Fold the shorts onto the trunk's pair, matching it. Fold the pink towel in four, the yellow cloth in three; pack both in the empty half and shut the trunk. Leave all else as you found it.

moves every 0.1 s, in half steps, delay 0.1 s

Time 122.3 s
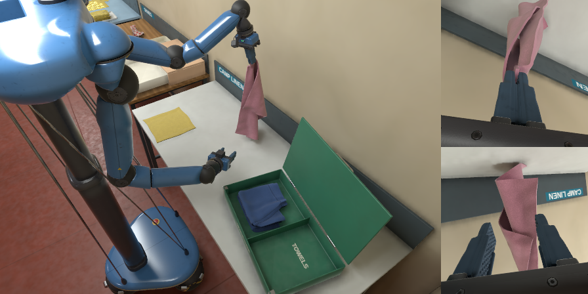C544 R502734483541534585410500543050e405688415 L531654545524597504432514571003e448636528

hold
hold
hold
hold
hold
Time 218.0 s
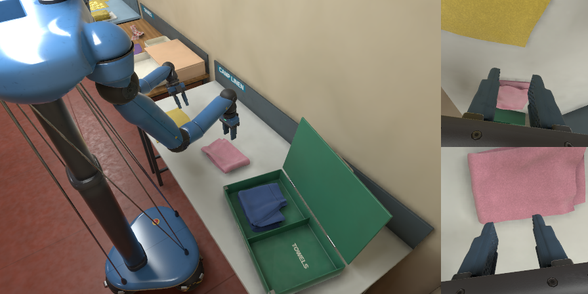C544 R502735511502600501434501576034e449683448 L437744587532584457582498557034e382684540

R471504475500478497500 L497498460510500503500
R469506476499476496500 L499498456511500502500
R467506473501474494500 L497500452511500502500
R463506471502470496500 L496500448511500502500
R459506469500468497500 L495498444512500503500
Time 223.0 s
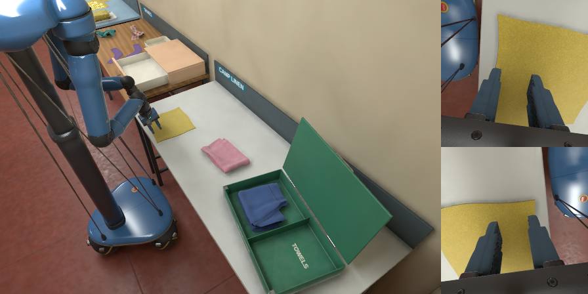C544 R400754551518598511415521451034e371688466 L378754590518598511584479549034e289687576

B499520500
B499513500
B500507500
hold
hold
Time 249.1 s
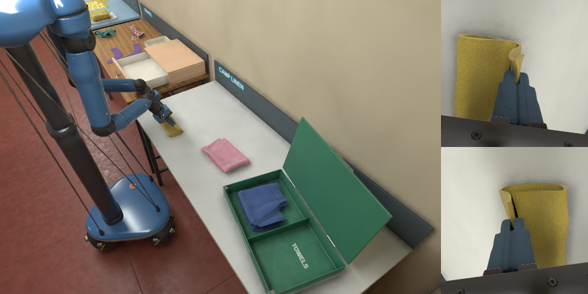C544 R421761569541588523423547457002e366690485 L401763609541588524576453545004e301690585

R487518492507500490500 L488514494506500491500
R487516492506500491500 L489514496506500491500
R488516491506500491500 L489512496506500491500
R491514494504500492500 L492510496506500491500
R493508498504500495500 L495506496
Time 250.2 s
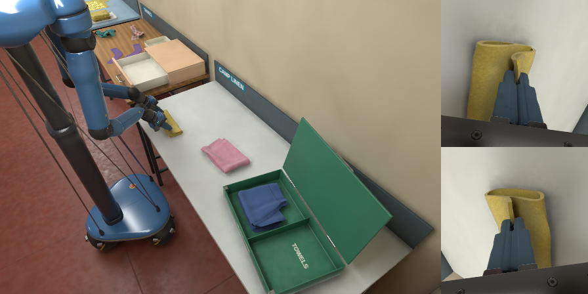C544 R416767567551581529429559461002e366689479 L398767607550581530570441541004e294689585

R495504496500500497500 L497502500502500496500
R494506495
R494506495502500496500 L499502498503500498500
R495504496 L499502498502500496500
R495504496 L499502498
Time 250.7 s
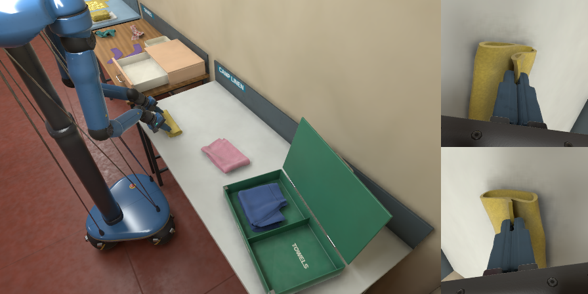C544 R415768566553579530431561461002e366689478 L397768607552579531568439540004e293689585

R496502498502500499500
L500500500
hold
R500500500
R500500500500500500531 L500500500500500500530
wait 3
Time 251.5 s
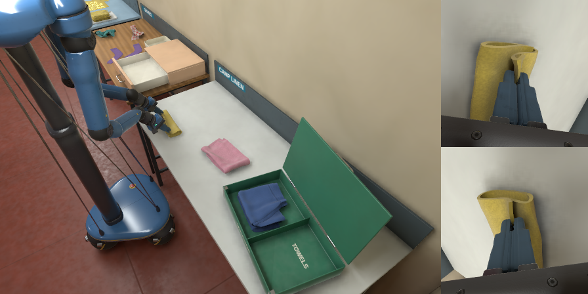C544 R414769566553579531431561461002e366688477 L397768606553579531568439540004e293689585

hold
hold
hold
hold
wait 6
R488494494498500501500 L488498494500500503500
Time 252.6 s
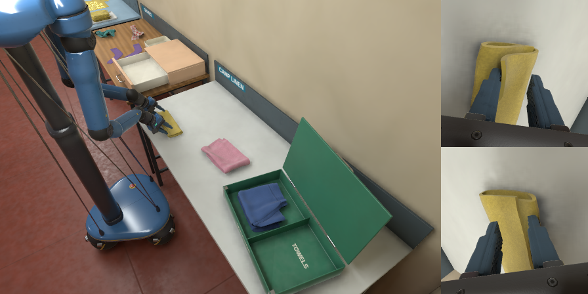C544 R414769566553579531431561461033e366688477 L397768607553579531568439540034e293689585

R478490487496500505500 L475498486498500504500
R474486485495500506500 L470496483496500505500
R474482485496500508500 L468492484496500508500
R478476487492500513500 L467484483494500512500
R482472489489500518500 L467476483490500517500
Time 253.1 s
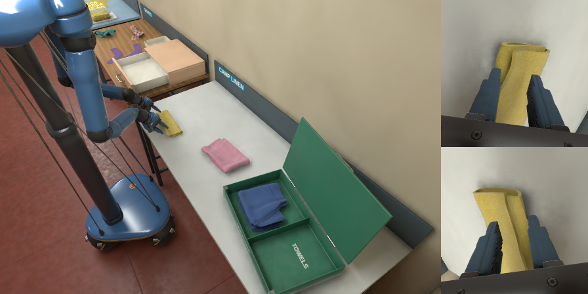C544 R408765562548583528428556459033e367687473 L390767603548583529571444542034e288688586

R487466492488500521500 L476466485487500520500
R492464496487500522500 L483462490487500522500
R501464502487500520500 L491460494487500522500
R510464507489500518500 L499460498487500522500
R518466511489500518500 L504462502489500518500
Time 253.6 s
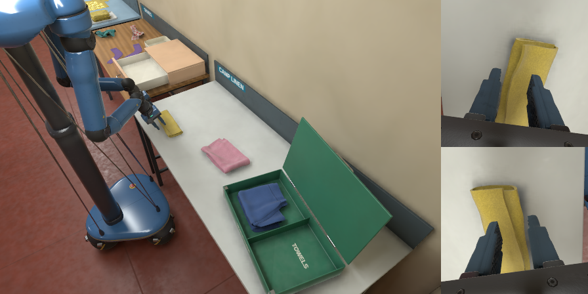C544 R406755561531593518419536454033e364688474 L385757600531593518580464547034e287688585

R521470512490500517500 L508466504490500517500
R522474513492500513500 L512470506491500514500
R522480513493500510500 L513474508494500512500
R515488506 L509484506498500507500
hold
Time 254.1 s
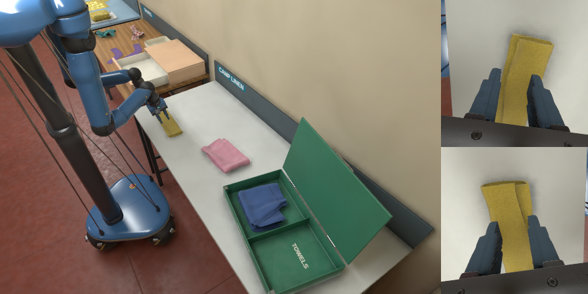C544 R412748565518598511415521451033e366690486 L387748601518598511584479550034e296690584

hold
hold
B500498500
B500494500
B500487500
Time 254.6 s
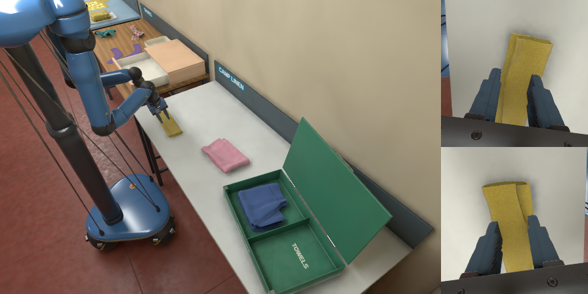C544 R412748564518598510415521452033e366690486 L387748601518598511584479550034e298690584

B501480500
B501474500
R504500495 B501468500
B501463500
B501458500
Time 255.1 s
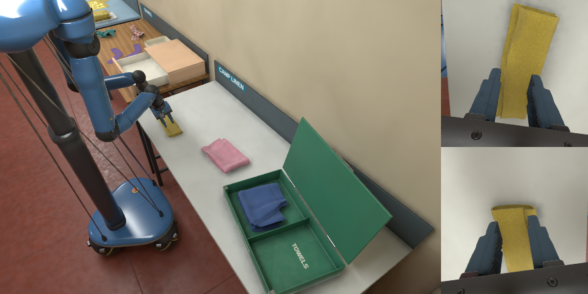C544 R420748553518598510415521452033e373690477 L396748590518598511584479550034e305690574

B501454500
B501449500
B502446500
B502444500
B502442500
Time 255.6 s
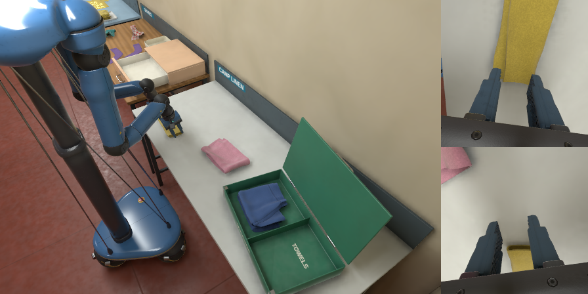C544 R438748528518598510415521452033e392690450 L414748565518598511584479550034e324690548

B501441500
B502441500
B502442500
B502443500
B501446500
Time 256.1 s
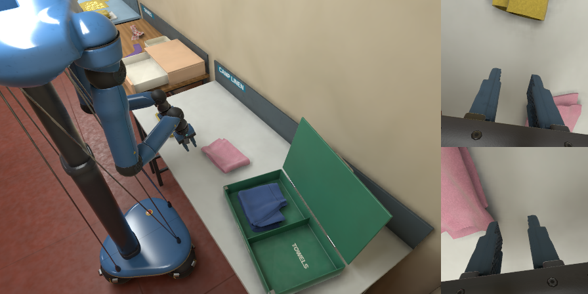C544 R456748504518598511415521452033e408690429 L431748541518598511584479550034e339690527

B501449500
B501452500
B501456500
B501462501
B501467501
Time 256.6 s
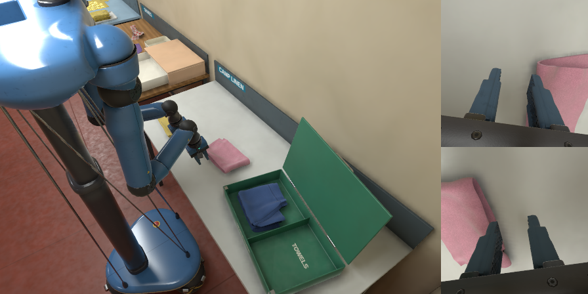C544 R471748482518598511415521452033e424690406 L447748519518598511584479550034e355690504

R498498504498500501500 B501473500
L497500502 B501479499
B501485500
B500492500
hold
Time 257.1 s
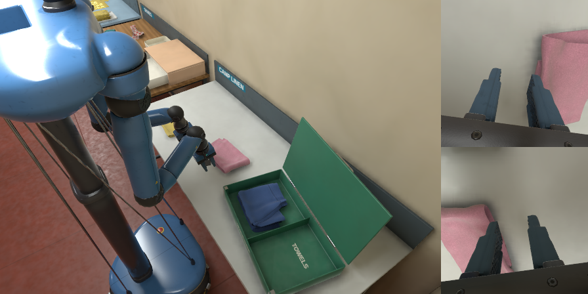C544 R479748473517598510415520451033e432690396 L454748509518598511584479550034e363690493

hold
hold
hold
hold
hold
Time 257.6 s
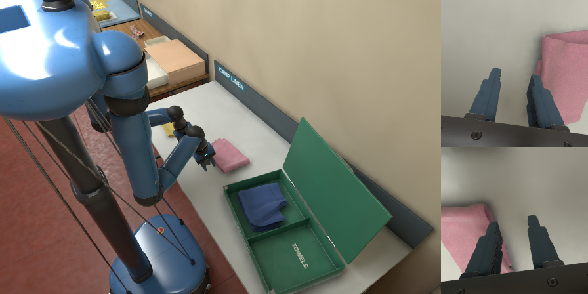C544 R478748473518598510415520451033e432690395 L453748510518598511584479550034e363690493

R507500502500508503522 L499498506497500500536
R512498509499516506500 L498496517493500498500
R513498510499518506500 L497496522492502499500
R516498511499518506500 L497496522492502499500
R517498510499520506500 L497496520490502497500
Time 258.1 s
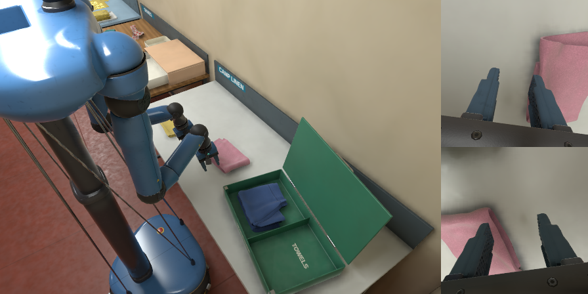C544 R481748474515599508409517461056e434690399 L453748513519598506584481550045e364690491

R518498511499524506500 L498494521490502497500
R518500511498526507500 L498494524492500499500
R520500513499526508500 L496494525489500498500
R521498514499528508500 L496494528488502497500
R521498514497530510500 L497494532488502497500
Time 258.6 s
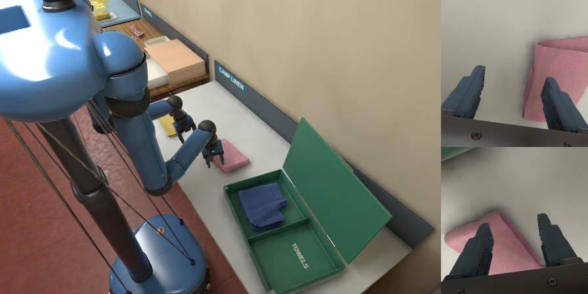C544 R487748478509600503401509486055e439691408 L452746520522597494585484551070e367690490

R522498516497532510500 L495494534486502498500
R522500516499534508500 L495492534486502498500
R522500516499534508500 L497492535486502498500
R522500516499534508500 L495492536486502498500
R523500518499536506500 L495492536485502496500
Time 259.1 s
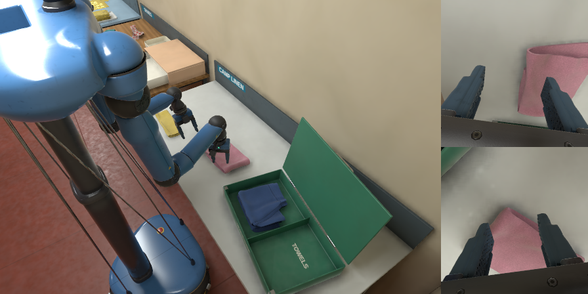C544 R492748482501600500401501515055e444690416 L451744529524595482585489551070e372691491

R523502518500538503500 L495492536485502496500
R523504518500536500500 L495492536486502498500
R522508516500536500500 L497490535486502498500
R521510514502534499500 L495490534486502498500
R518510514502532499500 L496492531486502498500
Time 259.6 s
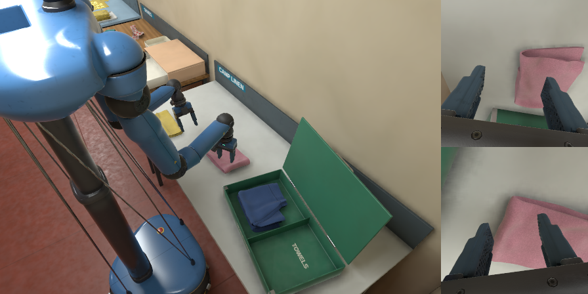C544 R499749487499600500413499549055e450688422 L450742539526591467586494551070e380691498

R517510512500530500500 L496492528486502498500
R516510511500528500500 L496492528489500498500
R514510512500526500500 L496494525492500499500
R513512510500524500500 L497496522492502499500
R512510509500522500500 L497494522490502497500
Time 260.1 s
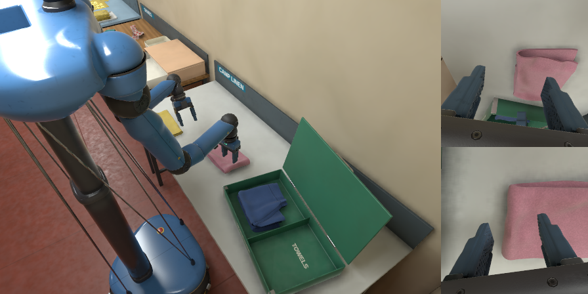C544 R503753490499600500429500570055e454687427 L449740546527586457587497550070e385690506

R510508507500520500500 L496494521490500497500
R509508508500520500500 L497494520492500499500
R508508507500518500500 L498494517493502500500
R505504504 L497496510
R501502502
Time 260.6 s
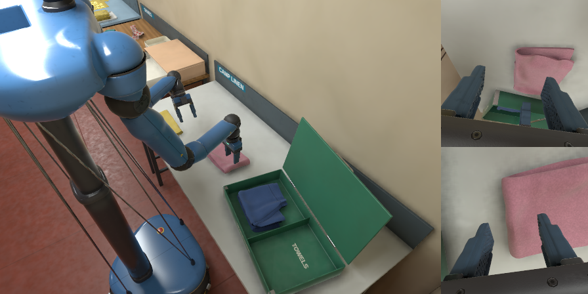C544 R506755492499600500443500582055e457685430 L448739552528582450587500549070e389688513

hold
hold
hold
hold
hold
R498500501 L500502500
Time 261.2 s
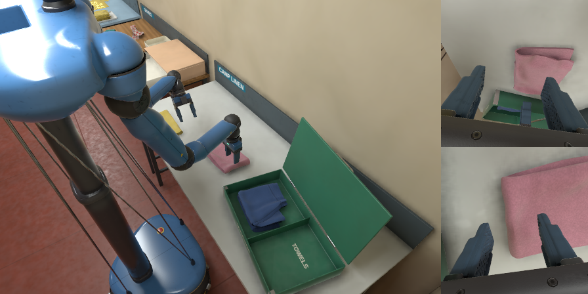C544 R506755492499600500443500582055e457685430 L448739552528582450587500549070e389688514

hold
L500500500
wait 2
R505508506500502500500
R511518514500504500500
R513528518500504500500
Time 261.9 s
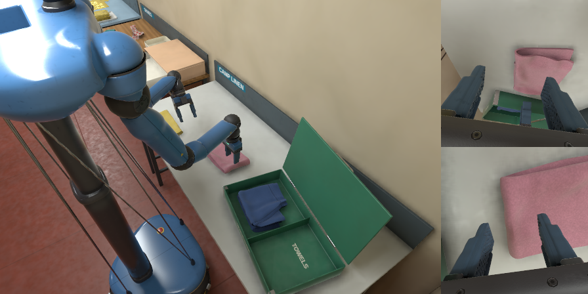C544 R506757493499600500444500583055e458684432 L448739552528582450587500549070e389688514

R513534518502504499500
R511538512502504499500
R508540507
R505534504
R501526502
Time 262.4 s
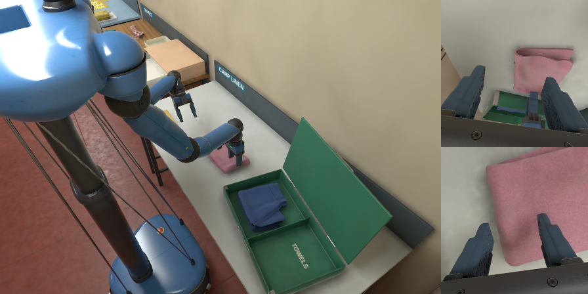C544 R509766497499600500446499584055e462681437 L448739552528582450587500549070e389688514

R500516500
hold
hold
hold
hold
R500500500
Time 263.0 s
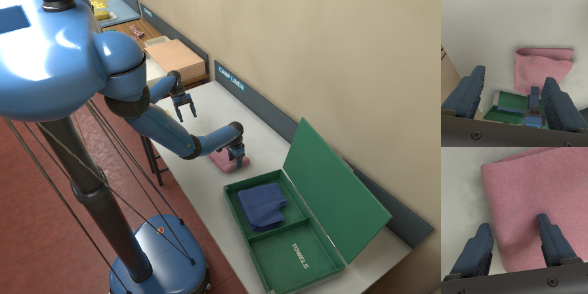C544 R509770497500600501446499584055e464680439 L448739552528582450587500549070e389688514

R500502500
R500504500
hold
R500502500
R500502500
R500504500
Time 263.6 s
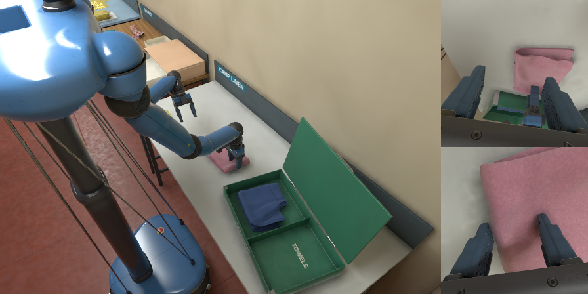C544 R509771497500600501446499584055e464680439 L448739552528582450587500549070e389688514

hold
R500502500
R500504500
R500504500
R499504498
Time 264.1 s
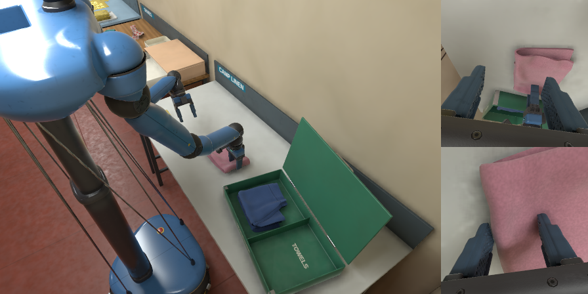C544 R510772497500600501446499584055e465679440 L448739552528582450587500549070e389688514

R499504498
hold
hold
R500502500
hold
hold
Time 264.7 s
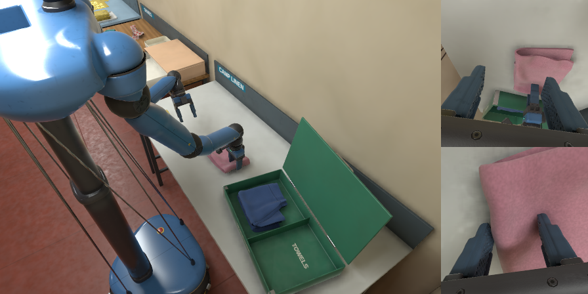C544 R509772497500600501446499584055e465679440 L448739552528582450587500549070e389688514

R499502498499500498484
hold
hold
R500500500
hold
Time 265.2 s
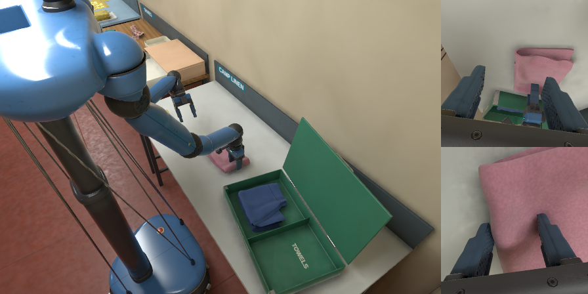C544 R509773497500600500446500584041e465679440 L448739552528582450587500549070e389688514

R500502500
R500504500
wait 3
R500502500500500500490
R500502500500500500490
R502502499500500500490
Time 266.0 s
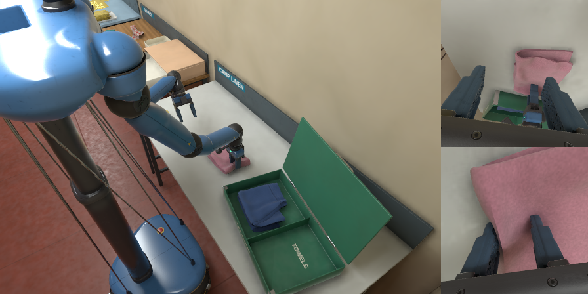C544 R509773497500600500446500584039e465679440 L448739552528582450587500549070e389688514

R502504499
R500504500500500500490
R499502498498500501494
R500502497
hold
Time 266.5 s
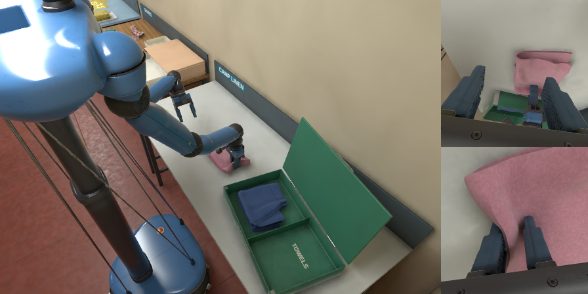C544 R509773497499600500446499584025e465679441 L448739552528582450587500549070e389688514

hold
hold
R500504497499500498500
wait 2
R500504497500500500490
R500504497500500500490
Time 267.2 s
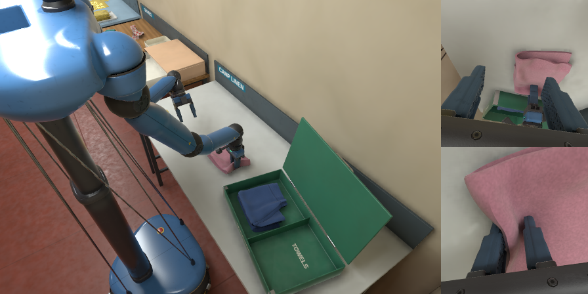C544 R509773497500600500446500584025e465679441 L448739552528582450587500549070e389688514

R500502497500500500490
hold
R500504497497500500490
R500504500497500500492
R500504500500500500492
